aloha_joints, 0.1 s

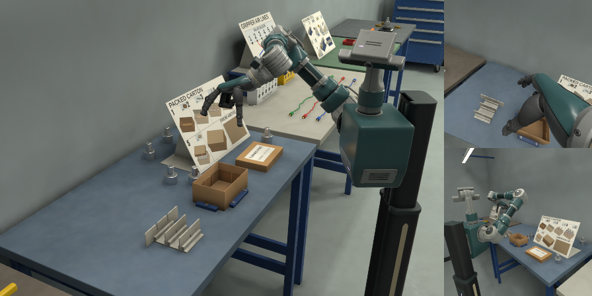R joints 132 21 -93 105 -97 89 -60, 504 70 365, 28 31 -91, 87 -48 11, 96, tips 15 -12 123, 24 105 124, 6 106 125, -10 40 66, -21 39 60. Torso joints 665. Base. Camera 521 1350 878, -1 -90 -43, -100 1 0
[2.308, 0.360, -1.619, 1.835, -1.701, 1.561, -1.056, 1.00, 0.015, -0.012, 0.123, 0.024, 0.105, 0.124, 0.006, 0.106, 0.125, -0.010, 0.040, 0.066, -0.021, 0.039, 0.060, 0.665, 0.000, 0.000, 0.000]

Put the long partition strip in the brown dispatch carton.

[2.274, 0.345, -1.643, 1.813, -1.739, 1.533, -1.057, 0.91, 0.015, -0.003, 0.124, 0.024, 0.093, 0.125, 0.006, 0.097, 0.125, -0.010, 0.040, 0.066, -0.021, 0.039, 0.060, 0.665, 0.000, 0.000, 0.000]
